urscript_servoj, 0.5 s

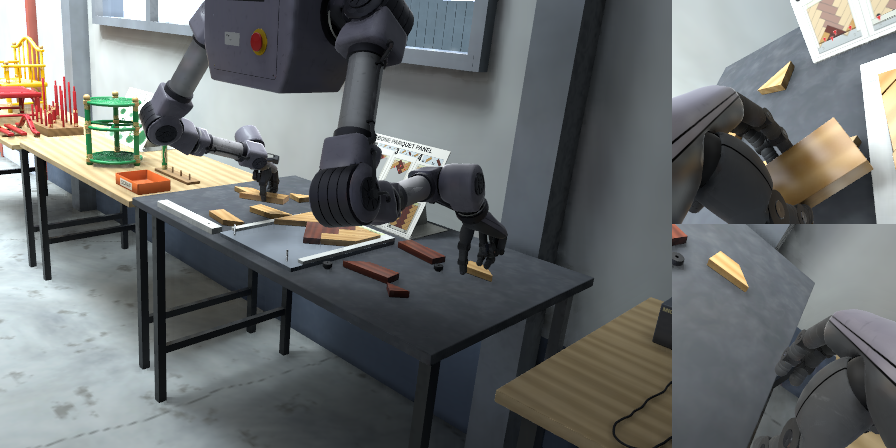R joints -37 21 129 7 -55 16, 292 -331 145, 0 0 -100, 100 0 0, 56, tips 15 11 124, 24 82 125, 5 82 125, -11 40 66, -27 38 59. L joints -22 32 97 -1 -43 51, 372 497 85, 6 4 -100, -87 -49 -7, 44, tips 15 -17 125, 23 -77 125, 5 -76 125, -12 -42 56, -28 -40 51. Torso joints 610. Base. Camera -800 -1013 613, 67 68 -30, 73 -68 7
servoj([-0.6428, 0.3638, 2.2522, 0.1185, -0.9526, 0.2798]) # right
rq_move(107) # right
set_thumb([0.015, 0.011, 0.124]) # right
set_index([0.024, 0.082, 0.125]) # right
set_middle([0.005, 0.082, 0.125]) # right
set_ring([-0.011, 0.040, 0.066]) # right
set_little([-0.027, 0.038, 0.059]) # right
servoj([-0.3806, 0.5542, 1.6945, -0.0240, -0.7471, 0.8826]) # left
rq_move(138) # left
set_thumb([0.015, -0.017, 0.125]) # left
set_index([0.023, -0.077, 0.125]) # left
set_middle([0.005, -0.076, 0.125]) # left
set_ring([-0.012, -0.042, 0.056]) # left
set_little([-0.028, -0.040, 0.051]) # left
set_torso([0.610])
set_base([0.000, 0.000, 0.0000])

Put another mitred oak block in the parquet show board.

servoj([-0.6416, 0.3615, 2.2518, 0.1203, -0.9524, 0.2777]) # right
rq_move(106) # right
set_index([0.023, 0.082, 0.125]) # right
servoj([-0.3962, 0.1065, 1.8268, -0.4975, -0.9734, 1.0180]) # left
rq_move(177) # left
set_thumb([0.017, -0.037, 0.121]) # left
set_index([0.022, -0.066, 0.124]) # left
set_middle([0.005, -0.066, 0.122]) # left
set_ring([-0.012, -0.043, 0.056]) # left
set_little([-0.027, -0.039, 0.051]) # left
